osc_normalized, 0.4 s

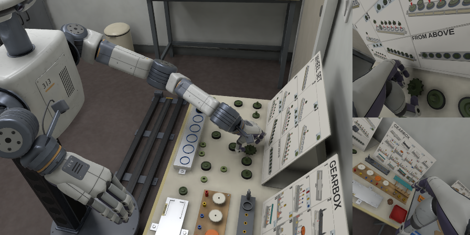R 460 -362 336, 0 0 -100, 100 0 0, 96, tips 15 -12 123, 21 106 124, 4 106 125, -13 107 122, -28 104 102. L 726 132 14, 0 0 -100, -70 -71 0, 30, tips 16 -15 107, 16 -78 108, 6 -44 74, -10 -40 66, -21 -39 59. Base. Camera 747 -654 872, -26 70 -67, 96 26 -9

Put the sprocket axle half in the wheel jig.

[0.000, 0.000, 0.000, 0.000, 0.000, 0.000, -1.00, 0.000, 0.000, 0.000, 0.000, 0.000, 0.000, 0.000, 0.000, 0.000, 0.000, 0.000, 0.000, 0.000, 0.000, 0.000, -0.001, -0.003, -0.082, 0.000, 0.000, 0.000, 0.50, 0.007, -0.025, -0.007, 0.003, 0.032, 0.000, 0.000, 0.000, 0.000, 0.000, 0.000, 0.000, 0.000, 0.000, 0.000, 0.000, 0.000, 0.000]
